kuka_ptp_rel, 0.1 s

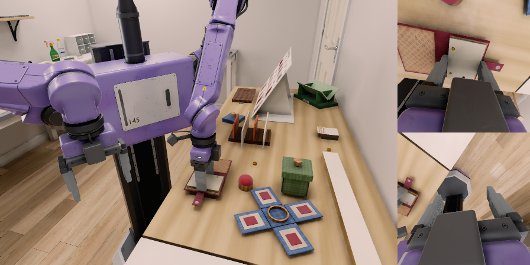R joints 152 58 47 130 -29 -99 88, 368 -210 978, 0 0 -100, 0 -100 0, 94. L joints 153 1 37 130 -23 -38 112, 333 65 842, 0 1 -100, 65 -76 0, 65. Torso joints 658. Base. Camera 828 -232 1303, -77 44 -47, 52 85 -5

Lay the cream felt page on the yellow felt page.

L: PTP_REL {A1 -0.06, A2 -0.01, A3 -0.03, A4 -0.04, A5 -0.01, A6 0.01, A7 -0.02}
L: GRIP(80.3)
